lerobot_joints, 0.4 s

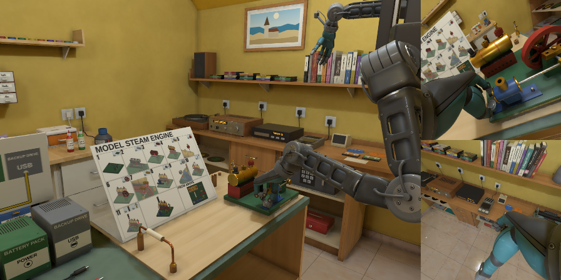R joints 2 135 11 105 -66 77 -61, 492 -417 559, 36 33 -87, 4 -94 -34, 96, tips 15 -12 123, 21 106 124, 4 106 125, -13 107 122. L joints -30 26 -8 131 -2 -65 36, 352 258 49, -1 -1 -100, -99 -15 1, 2, tips 2 -34 124, 27 -57 125, 7 -45 70, -10 -42 62. Torso joints 595. Base. Camera -122 1103 503, 64 -73 -24, -75 -66 1
{"right_j1.pos": 1.6, "right_j2.pos": 135.3, "right_j3.pos": 11.4, "right_j4.pos": 104.5, "right_j5.pos": -66.1, "right_j6.pos": 77.5, "right_j7.pos": -60.8, "right_grip.pos": 100, "right_thumb_x.pos": 15.0, "right_thumb_y.pos": -11.9, "right_thumb_z.pos": 123.1, "right_index_x.pos": 21.1, "right_index_y.pos": 105.6, "right_index_z.pos": 124.2, "right_middle_x.pos": 3.9, "right_middle_y.pos": 106.2, "right_middle_z.pos": 125.3, "right_ring_x.pos": -12.5, "right_ring_y.pos": 106.7, "right_ring_z.pos": 121.6, "left_j1.pos": -29.9, "left_j2.pos": 26.1, "left_j3.pos": -8.5, "left_j4.pos": 131.3, "left_j5.pos": -2.4, "left_j6.pos": -64.9, "left_j7.pos": 35.6, "left_grip.pos": 2, "left_thumb_x.pos": 2.1, "left_thumb_y.pos": -34.0, "left_thumb_z.pos": 124.1, "left_index_x.pos": 27.1, "left_index_y.pos": -56.9, "left_index_z.pos": 125.1, "left_middle_x.pos": 6.5, "left_middle_y.pos": -44.6, "left_middle_z.pos": 70.2, "left_ring_x.pos": -9.9, "left_ring_y.pos": -42.0, "left_ring_z.pos": 61.5, "t1.pos": 594.6, "forward.pos": 0.0, "left.pos": 0.0, "turn_left.pos": 0.0}

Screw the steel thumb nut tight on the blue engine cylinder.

{"right_j1.pos": 1.6, "right_j2.pos": 135.3, "right_j3.pos": 11.4, "right_j4.pos": 104.5, "right_j5.pos": -66.1, "right_j6.pos": 77.5, "right_j7.pos": -60.8, "right_grip.pos": 100, "right_thumb_x.pos": 14.9, "right_thumb_y.pos": -11.9, "right_thumb_z.pos": 123.1, "right_index_x.pos": 21.1, "right_index_y.pos": 105.6, "right_index_z.pos": 124.3, "right_middle_x.pos": 3.9, "right_middle_y.pos": 106.2, "right_middle_z.pos": 125.3, "right_ring_x.pos": -12.6, "right_ring_y.pos": 106.7, "right_ring_z.pos": 121.6, "left_j1.pos": -29.9, "left_j2.pos": 26.1, "left_j3.pos": -8.4, "left_j4.pos": 131.2, "left_j5.pos": -2.3, "left_j6.pos": -64.8, "left_j7.pos": 35.6, "left_grip.pos": 9, "left_thumb_x.pos": 1.9, "left_thumb_y.pos": -28.3, "left_thumb_z.pos": 124.3, "left_index_x.pos": 28.0, "left_index_y.pos": -63.3, "left_index_z.pos": 125.2, "left_middle_x.pos": 6.5, "left_middle_y.pos": -44.6, "left_middle_z.pos": 70.3, "left_ring_x.pos": -9.9, "left_ring_y.pos": -42.0, "left_ring_z.pos": 61.6, "t1.pos": 594.6, "forward.pos": -0.1, "left.pos": 0.0, "turn_left.pos": 0.0}
